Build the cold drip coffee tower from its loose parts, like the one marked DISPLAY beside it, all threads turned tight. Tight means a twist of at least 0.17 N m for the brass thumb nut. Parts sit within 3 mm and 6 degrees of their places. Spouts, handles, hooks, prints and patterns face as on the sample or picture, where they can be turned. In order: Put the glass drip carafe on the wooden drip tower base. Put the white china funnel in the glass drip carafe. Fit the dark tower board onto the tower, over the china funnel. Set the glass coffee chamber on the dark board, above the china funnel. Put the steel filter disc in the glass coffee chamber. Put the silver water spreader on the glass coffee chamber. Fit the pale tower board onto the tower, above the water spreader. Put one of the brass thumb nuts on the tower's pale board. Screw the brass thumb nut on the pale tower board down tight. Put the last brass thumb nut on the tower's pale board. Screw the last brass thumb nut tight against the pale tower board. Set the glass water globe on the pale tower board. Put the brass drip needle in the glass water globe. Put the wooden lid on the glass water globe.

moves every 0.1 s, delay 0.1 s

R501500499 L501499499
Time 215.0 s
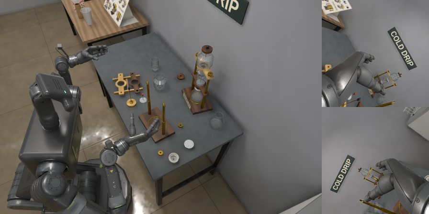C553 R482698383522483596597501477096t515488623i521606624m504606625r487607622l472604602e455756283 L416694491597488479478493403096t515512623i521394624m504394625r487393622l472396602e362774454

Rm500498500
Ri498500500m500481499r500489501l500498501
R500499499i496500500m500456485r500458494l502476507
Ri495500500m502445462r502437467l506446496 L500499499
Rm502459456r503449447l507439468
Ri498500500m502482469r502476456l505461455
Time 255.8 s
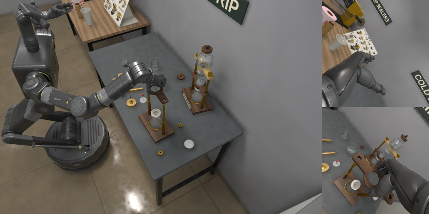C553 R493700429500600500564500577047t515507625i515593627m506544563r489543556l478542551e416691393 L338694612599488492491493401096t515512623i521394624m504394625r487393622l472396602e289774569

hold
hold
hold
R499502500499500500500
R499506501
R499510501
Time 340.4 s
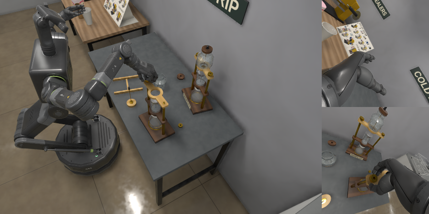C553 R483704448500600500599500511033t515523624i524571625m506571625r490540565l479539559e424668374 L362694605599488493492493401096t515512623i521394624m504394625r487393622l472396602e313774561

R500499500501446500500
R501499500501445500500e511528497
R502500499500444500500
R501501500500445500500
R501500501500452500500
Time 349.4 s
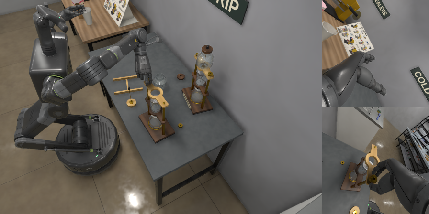C553 R483704448500600500523500403029t515524624i524568625m506568625r490541557l478541551e431652408 L362694605599488493492493401096t515512623i521394624m504394625r487393622l472396602e313774561

R500500499500496500500t500499500m500502500r500500502l500500503
R500500499500484500500i500501500r500499506l500499503
R500499498500469500500m500501500l501498505
R500499498501455500500r500500503e488501462
R500500498501447500500r500500502l500500503
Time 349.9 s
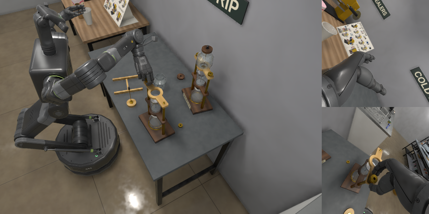C553 R483704448500600500550500413033t515522624i524571625m506571625r490540563l478540556e430652404 L362694605599488493492493401096t515512623i521394624m504394625r487393622l472396602e313774561

R500499499501443499500r500500502l500500502
R500500499500442499500l500500502e486522448
R500500499500441500500r500500502
R500500500500442500500e488530456
R501499499500443500500
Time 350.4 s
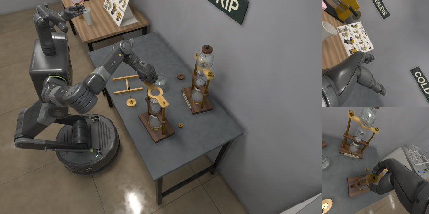C553 R482704448500600500600500495033t515522624i524571625m506571625r490540565l478539559e424660380 L362694605599488493492493401096t515512623i521394624m504394625r487393622l472396602e313774561

R501499499500444500500
R501500499501445500500
R501500500501446500500e511533493
R501500500500446500500
R501501500500446500500
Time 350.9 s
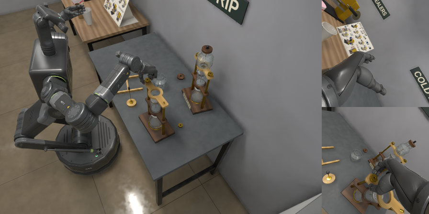C553 R482704448500600500562500579033t515522624i524571625m506571625r490540566l478539559e423676368 L362694605599488493492493401096t515512623i521394624m504394625r487393622l472396602e313774561

R501500500500450500500
R500500500500458500500t500502500i500498500m500499501
R500500500500469500500t500505500i500495500m500496501
R500500500500478500500t500505500i500495500
R500500500500488500500t500505500i500495500m500494500
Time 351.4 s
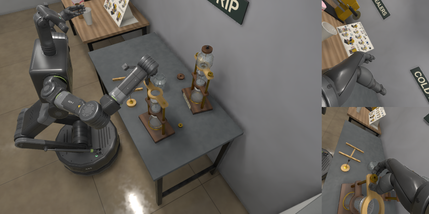C553 R483704448500600500495500600028t515525624i524568626m506569626r490540566l478539559e433683376 L362694605599488493492493401096t515512623i521394624m504394625r487393622l472396602e313774561

Rt500501499i499498499m500499499
R500499500500503500500t500504499i499497499m500498499r500500499l501500499
R500499499500507500500t500507498i499496499m500497498r500500497l501500497
R500499499500516500500
R500499499500527500500t501507499i499495499m500496499r500500497
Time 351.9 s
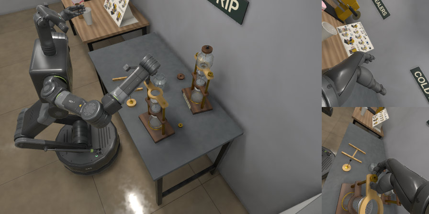C553 R483704448500600500494500600022t515529624i524566625m506566625r491540564l479539557e434683377 L362694605599488493492493401096t515512623i521394624m504394625r487393622l472396602e313774561

R500499499500540500500m500496499r500500497l500500498e480494478
R500499499500549500500t501507499m500495499l500500498
R500499500500554500500t500509497i499494498r500500497l500501498
R500500500500556500500t500510497i499493498m500494498r499500497l500501498e486483493
R501499500500556500500l500501498
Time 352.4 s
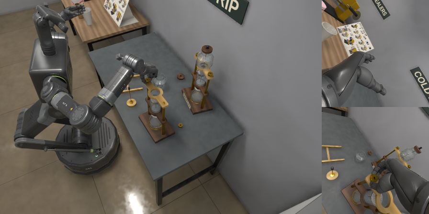C553 R482704448500600500565500576021t515529624i524565625m506565625r491540560l479540554e426680369 L362694605599488493492493401096t515512623i521394624m504394625r487393622l472396602e313774561

R501499500500556500500r500501498l500501498
R501499499500557500500r500501498l500501498e504471522
R501499499500558499500
R501499499500559500500
R501499499500558500500r500502499e514473546
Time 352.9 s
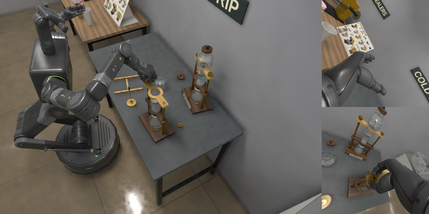C553 R482704448500600500599500489021t516529624i524565625m507565625r490541557l478541551e426667376 L362694605599488493492493401096t515512623i521394624m504394625r487393622l472396602e313774561

R501499499500558500500e511472551
R501499499500559500500e507471555
R501499499500554500500e503474552
R500499498500546500500
R500499498500533500500t500506498i500498499m500498499e504494529
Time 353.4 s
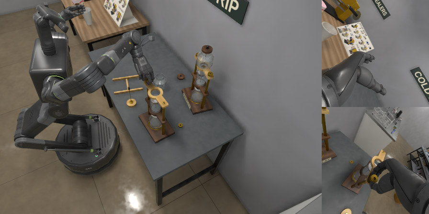C553 R483704448500600500547500412021t515528624i524564625m507564625r490543556l478542551e430654400 L362694605599488493492493401096t515512623i521394624m504394625r487393622l472396602e313774561

R500499498500519500500t501500500i500501500m500499500
R500499498500509500500t501499500m500501500
Rt501499500i500502500m500502500
Rt500499500i500503500m500503500
Rt500499500i500503500m500504500
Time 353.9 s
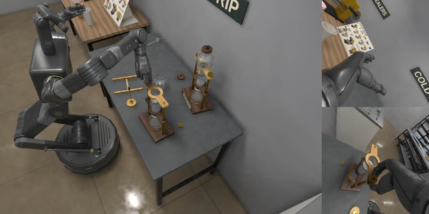C553 R483704448500600500523500403026t515525624i524566625m507565625r490543556l478542551e432653408 L362694605599488493492493401096t515512623i521394624m504394625r487393622l472396602e313774561

Rt500497500i500504500m500504500
hold
R500499499500498500500t500499500m500502500r500499501l500499501
R500499499500487500500i500501500r500497503l500499504
R500499499500472500500m500501500r500498506l500499503
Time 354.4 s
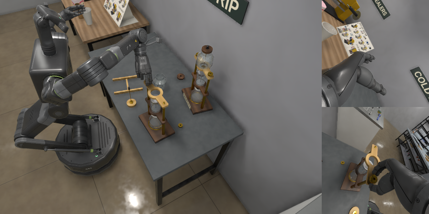C553 R483704448500600500526500403033t515522624i524570625m507570625r490542557l478541552e432653408 L362694605599488493492493401096t515512623i521394624m504394625r487393622l472396602e313774561

R500500499501457500500i500501500l501499506e489501465
R500500499501448500500r500500503
R500499499500443500500r500500502l501499504
R500499498500442500500r500500502l500500502e486520448
R500500499500442500500r500500502l500500501
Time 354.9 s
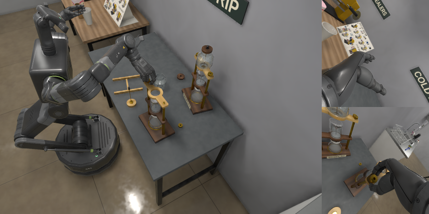C553 R483704448500600500588500453033t515523624i524571625m507571625r490540563l479539559e427655391 L362694605599488493492493401096t515512623i521394624m504394625r487393622l472396602e313774561

R500500499500442500500r500500502l500500501
R500500499500443500500r500500502e491532462
R501500499501444500500
R501499500501445500500
R501500500501446500500e508532490
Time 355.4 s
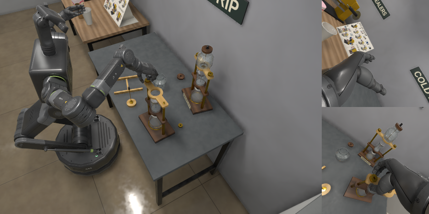C553 R482704448500600500588500547033t515523624i524571625m507571625r490540566l479539560e422669370 L362694605599488493492493401096t515512623i521394624m504394625r487393622l472396602e313774561

R501500500500446500500e517532501
R501501499500444500500
R501500500500449500500
R501500500501457500500i500501500
R500500501500467500500t500505500i500496500m500496500
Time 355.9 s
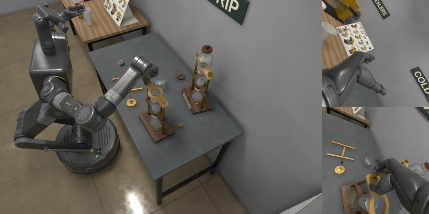C553 R483704448500600500517500599033t515523624i524571625m507571625r490540566l479539560e430682372 L362694605599488493492493401096t515512623i521394624m504394625r487393622l472396602e313774561

R500500500500475500500e511500516
R500499500500485500500t500505500m500496500
R500499499500495500500t500504500i500496500m500496500
R500500499500502500500
R500500499500506499500t500503499i499500500m500499499
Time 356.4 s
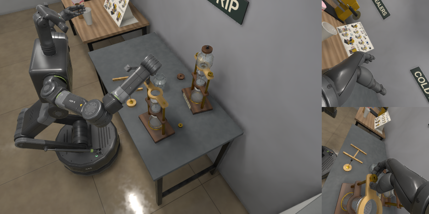C553 R483704448500600501488499599024t515528625i524567625m507567625r490540566l479539560e435683378 L362694605599488493492493401096t515512623i521394624m504394625r487393622l472396602e313774561

R500500499500514500500t501508497i499498499m499497498r500501498l500500498
R500500500500525500500t501512497i499496499m499495498r500500497l501500497
R500499500500537500500e482494480
R499499500499547500500i499495499m500495499r500500497l501501497
R499499500500553500500t501506498i499496499m500497499r500500497
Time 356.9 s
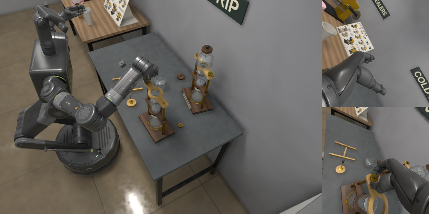C553 R483704447500600500528500596021t515530624i524567625m506566625r491540563l479539557e430682372 L362694605599488493492493401096t515512623i521394624m504394625r487393622l472396602e314774561

R500499501501556500500m500496499l500500498
R501499500501556500500t501508498i499495499m500495499r500500497l500500498e491479501
R501499500500556500500t501510497i499494498m500495498l500500498
R501499500500557500500r500501497l500500498
R501499500500558500500t500511497m500495498l500501498e509471529
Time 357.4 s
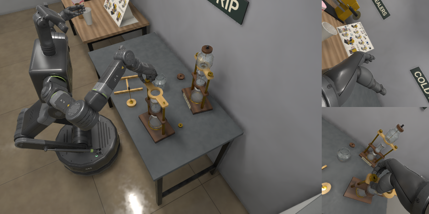C553 R482704448500600500594500533021t515530624i523566625m506565625r491540559l479540553e424674370 L362694605599488493492493401096t515512623i521394624m504394625r487393622l472396602e313774561

R501499500500559500500r499501498
R502499500500559500500e514471545
R502499499500559500500e513473550
R501499499500558500500t501512497i500495499m500497499r500501499l500501499e507471553
R501499499500555500500e502472553
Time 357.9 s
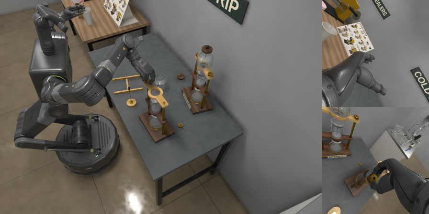C553 R482704448500600500578500438021t514529624i523565624m506564624r490541557l479541552e430660389 L362694605599488493492493401096t515512623i521394624m504394625r487393622l472396602e313774561

R501499499500548500500
R501499498500536500500t501508498i499498499m500498499e505494531
R501500498501522501500t501501500i499500500m500499500
R501499498501511501500t501499500i500501500m500501500
Rt501499500i500502500m500502500
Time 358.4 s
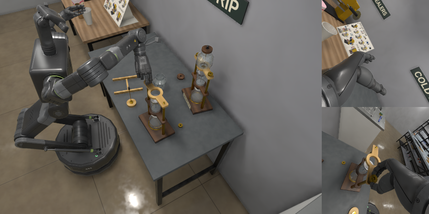C553 R483704448501600500526499403023t513527624i523565624m506564625r490542556l478542551e432653407 L362694605599488493492493401096t515512623i521394624m504394625r487393622l472396602e313774561

R500500499501501500500t501499500i500503500m500503500
Rt501499500i500504500m500503500
Rt501498499i500502500m500503500
hold
R501500499500489501500t500498500m500502500r500499502l500499502
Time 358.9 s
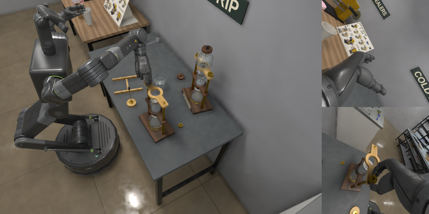C553 R483704448501600500524500403029t514524624i524569624m506568624r490542556l478542551e432653408 L362694605599488493492493401096t515512623i521394624m504394625r487393622l472396602e313774561

R501500499500475500500i500501501m500502501r500497503l500499503
R500500499500460500500t500499501i500502501m500502501r500499506l501497504e489499468
R499499499500450500500r500499504l501497504
R499499499500444500500t501500500m500501500r500500503l501498503
R500499498501442500500i500501500r500500502l500500502e486519447
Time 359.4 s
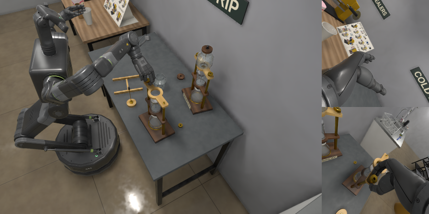C553 R483704448500600500574500432033t514522625i524570625m506571625r490540562l479539556e429654397 L362694605599488493492493401096t515512623i521394624m504394625r487393622l472396602e313774561

R501500499501441500500r500500502l500500502
R500500499500442500500r500500502
R500501499500443500500r500500502l500500502e490532461
R500500499500444500500r500500502
R501499500501445500500
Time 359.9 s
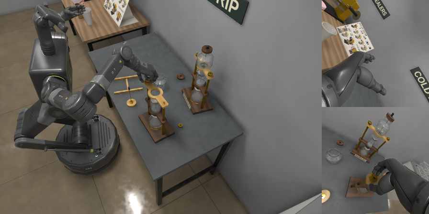C553 R482704448500600500597500526034t515522624i524571625m506571625r490540565l478538559e423666373 L362694605599488493492493401096t515512623i521394624m504394625r487393622l472396602e314774560

R501499500501446500500
R502500500501446500500e515532499
R501501500500445500500
R501501499500448500500
R500499500500455500500
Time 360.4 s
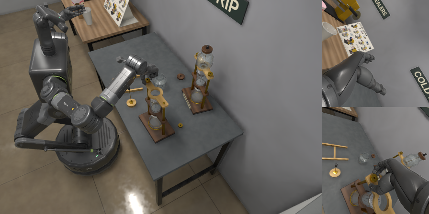C553 R483704448500600500536500593034t515522624i524571625m506571625r490540566l478539559e427681369 L362694605599488493492493401096t515512623i521394624m504394625r487393622l472396602e314774560

R500499501500464500500t500505500i500495500m500495500
R500500501500473500500
R500500500500483500500i500495500m500495500
R500500499500493500500t500504500i500496500m500496500
R500500499500501500500t500502499i500498499m500499499
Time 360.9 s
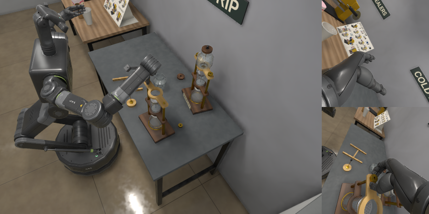C553 R483704448500600501487499599024t515527624i524567626m506566625r490540566l478539559e435684378 L362694605599488493492493401096t515512623i521394624m504394625r487393622l472396602e314774560

R500500499500506500500t500507498i499497499m500497498r500501498l501501498
R500500499500512500500t501511497i499495498m500495498r500500497
R500499499500522500500l501501497e487496485
R500499499500534500500i499494499m500494499r500500497
R500499499500546500500m500494498r500500497l500500498
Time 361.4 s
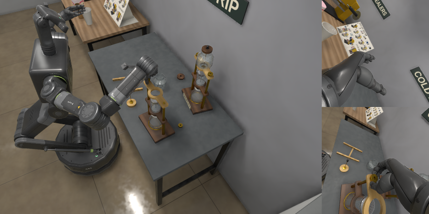C553 R483704448500600500510500600021t515530624i524566625m506565625r490540563l479540557e432683375 L362694605599488493492493401096t515512623i521394624m504394625r487393622l472396602e313774561

R500499500500553500500i499493499r500500497l500500498e479487482
R500499500500556500500i499493498r500500497l500500498
R500499500500556500500
R500500500500556500500r500501497l500501498
R501499500500556500500e503474518
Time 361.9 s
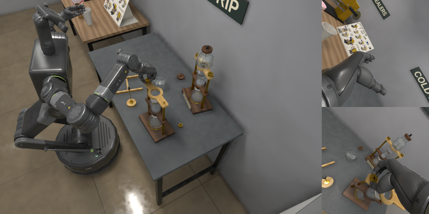C553 R482704448500600500584500554021t516529624i524565625m506565625r490540559l479540554e424677368 L362694605599488493492493401096t515512623i521394624m504394625r487393622l472396602e313774561

R501499499500558500500
R501499499500559500500t500510497r499501499l500501498
R501499499500559500500e514471544
R501499499500558500500
R501499499500559500500t499511497i499495499m500497499r500502499e508470553
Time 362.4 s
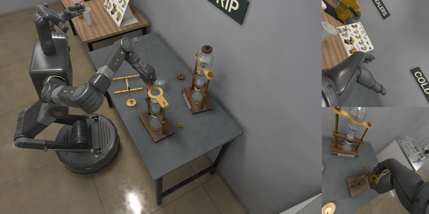C553 R483704448500600500591500458021t516528624i524565625m506564625r490541557l478542551e429664383 L362694605599488493492493401096t515512623i521394624m504394625r487393622l472396602e313774561

R500500499500557500500e502469555
R500499499500549500500
R500499499500538500500t500509498i500497499m500498499e502488535
R501499498500524500500t500502500i500499500m500499500r500499500
R500498498500513500500t501499500i500501500m500500499
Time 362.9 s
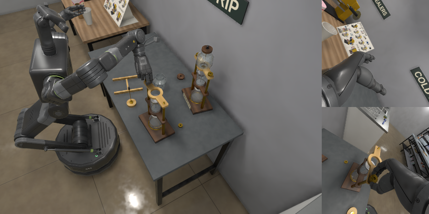C553 R483704448500600500530500405022t515528624i524564625m506564625r490543556l478542551e431653406 L362694605599488493492493401096t515512623i521394624m504394625r487393622l472396602e313774561

Rt501499500m500501500
Rt501499500i500502500m500502500
Rt501498500i500503500m500503500
Rt501497500i500504500m500503500
hold
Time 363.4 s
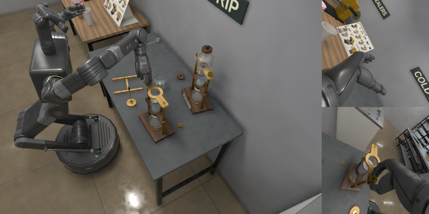C553 R483704448500600500523500403028t515524624i524567625m506567625r490542556l478542551e432652408 L362694605599488493492493401096t515512623i521394624m504394625r487393622l472396602e313774561

Rt500499500i500502500m500503500r500500503l500500502
R500500499500492500500i500502500r500499504l500499503
R500500499500479500500m500503501r500498508l501498506
R500500499500463500500r500499506l500499504e490499471
R500499498500451500500l500500502
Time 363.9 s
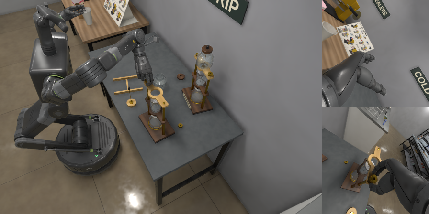C553 R483704448500600500541500409033t515523624i524571625m506571625r490540562l479540555e431652406 L362694605599488493492493401096t515512623i521394624m504394625r487393622l472396602e313774561

R500499498500444500500r500500502l500500502e485509451
R500499499501442500500r500500502
R500500499501442500500
R500500499500442500500l500500501e488529452
R500500499500442499500l500500501
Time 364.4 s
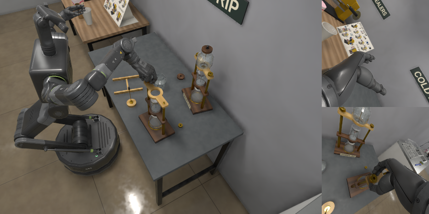C553 R482704448500600500599501483034t515523624i524571625m506571626r490540566l478540558e425659383 L362694605599488493492493401096t515512623i521394624m504394625r487393622l472396602e313774561

R500499500500444499500
R501501499500444500500e497529477
R502500499500446500500e504530486
R502500500501446501500l501499501e514534496
R501500500500446501500
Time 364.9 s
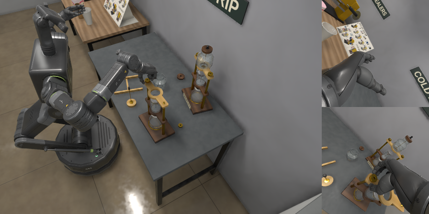C553 R482704448501600499576500564034t515523624i524571625m506571626r490540566l478540559e422673368 L362694605599488493492493401096t515512623i521394624m504394625r487393622l472396602e313774561

R501501500500447500500
R500499500501453499500
R500500500501461500500t500504500i500497500m500496500
R500500500500472500500t500505500i500496500m500495500
R500500501500482500500i500496500m500494500
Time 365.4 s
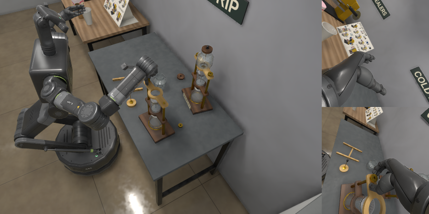C553 R483704448500600501499499600030t516524624i524570625m506569626r490540566l479539560e432683374 L362694605599488493492493401096t515512623i521394624m504394625r487393622l472396602e313774561

Rt499504500i500496500m500496500
R500500500499499500500t500501500i500499500m500499499
R500499499499504500500t500505498i500499499m500498498r500500498l500500499
R500499499500510500500t501508498i499498499m500496498r500500497l500500497
R500499499500520500500l501500497e488496486
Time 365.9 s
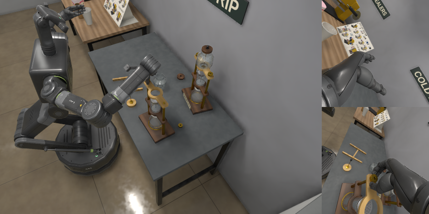C553 R483704448500600500491500600023t515528624i524566625m506566625r490540565l479539559e434683378 L362694605599488493492493401096t515512623i521394624m504394625r487393622l472396602e313774561

R499499499500532500500i499496500m500495499r500500497
R499499499500544500500t500507498r500500497l501501497
R500499500500552500500t500507498i500495499
R500500500500555500500t501509498m500494498r500500497l500500498e483486488
R500500500500556500500t501510497i499494498r500500497l500500498
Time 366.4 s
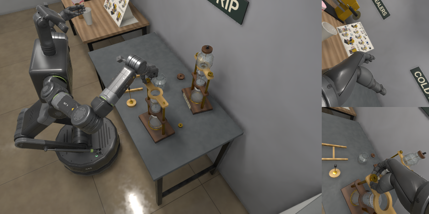C553 R483704448500600500555500584021t515529624i524566625m506565625r490540561l479540555e427681369 L362694605599488493492493401096t515512623i521394624m504394625r487393622l472396602e313774561

R500499500500556500500l500500498
R501499500500556500500r500501498l500501498e501473516
R501499500500557500500
R501499500500559500500
R501499500500559500500r499501499l500501499e513470543
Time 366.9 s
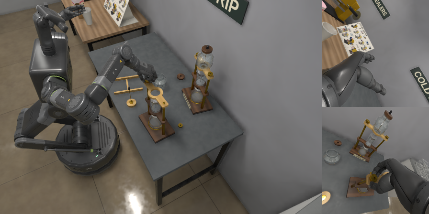C553 R482704448500600500600500502021t516529624i523566625m506564625r491541558l479540552e425669374 L362694605599488493492493401096t515512623i521394624m504394625r487393622l472396602e313774561

R501499499500559500500
R501499499500559500500t500509498i500496499m500497499r499501499e511474552
R501500499500558500500t501511497m500497499r500501499e505472555
R501499499500551500500t501512497m500496499e501475550
R501499499500541500500t501510498i499497499m500497499
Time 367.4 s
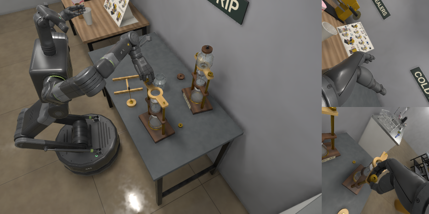C553 R482705448500600500556500417021t515528624i524564625m506564625r490542556l478541551e430656397 L362694605599488493492493401096t515512623i521394624m504394625r487393622l472396602e313774561

R501499498500528500500t501504500i500499500m500499500
R501500498500515500500t500499500i500501500m500500499
R500499498501506500500t501499500i500502500m500501500
R500500499t501499499i500503500m500502500
Rt501499499i500503500m500503500
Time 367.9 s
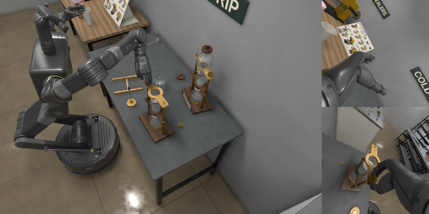C553 R483704448501600500523500403025t514525624i524566625m506565625r490542556l478541551e432653408 L362694605599488493492493401096t515512623i521394624m504394625r487393622l472396602e313774561

Rt501498500i500503500m500504500
hold
R501500499500494501500m500503500r500499502l500499501
R500500499500483501500t500499500i500501500m500502500l501498503e494497488
R500499499500469500500i500502500m500502500r500498506l500498505
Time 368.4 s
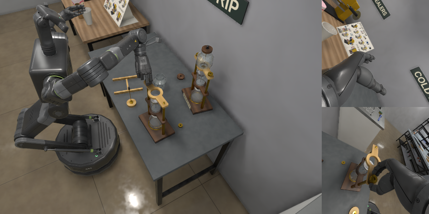C553 R483704448500600500529500404031t515523624i524569625m506569625r490542557l478541552e432653408 L362694605599488493492493401096t515512623i521394624m504394625r487393622l472396602e313774561

R500499499500457499500r500499504
R500499498500449500500e487506456
R500500498500447500500i500501500r500500502l501500502
R500500499500447500500i500500501r500500502
R500500499501447500500r500500502l501500502e488525454
